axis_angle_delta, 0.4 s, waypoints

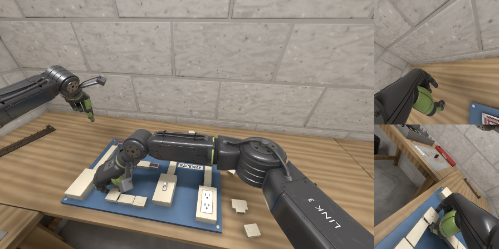R 316 293 39, 0 6 -100, -28 96 6, 14, tips 14 27 124, 15 68 125, 7 45 63, -10 43 56, -22 42 51. L 563 515 151, 0 0 -100, -76 -65 0, 22, tips 15 -21 124, 15 -73 125, 6 -43 74, -10 -40 66, -21 -39 59. Base. Camera 109 18 497, 79 12 -60, 16 -99 0

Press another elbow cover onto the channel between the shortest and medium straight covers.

right position: 0.0 0.0 -0.5; rotation: 0.64 0.22 -0.74 0.7; gripper: 0.0; thumb: 0.1 0.5 -0.1; index: 0.1 -0.5 -0.1; middle: 0.0 0.0 0.0; ring: 0.0 0.0 0.0; little: 0.0 0.0 0.1
left position: 0.0 0.0 0.0; gripper: 2.2; thumb: 0.0 0.0 -0.1; index: 0.0 0.0 0.0; middle: 0.0 0.0 0.0; ring: 0.0 0.0 0.0; little: 0.0 0.0 0.0
base: 0.0 0.0 0.0
